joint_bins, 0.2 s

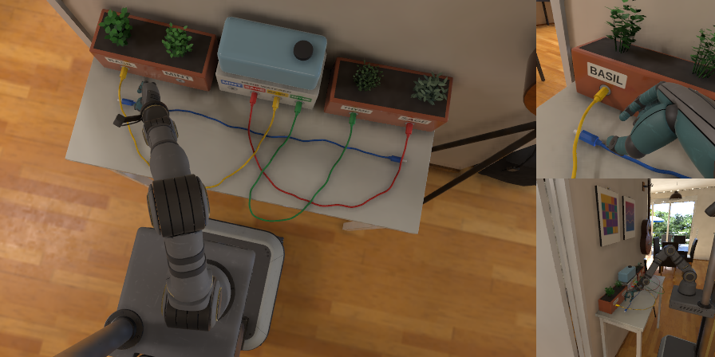R joints -7 35 21 116 -7 -16 39, 490 277 69, 0 57 -82, 100 1 0, 15, tips 12 20 104, 13 59 106, 6 37 62. Torso joints 580. Base. Camera 209 -103 1138, 14 1 -99, 21 -98 2

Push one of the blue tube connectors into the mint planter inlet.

123 132 125 126 131 126 126 49 128 128 128 128 128 128 128 128 128 128 128 128 128
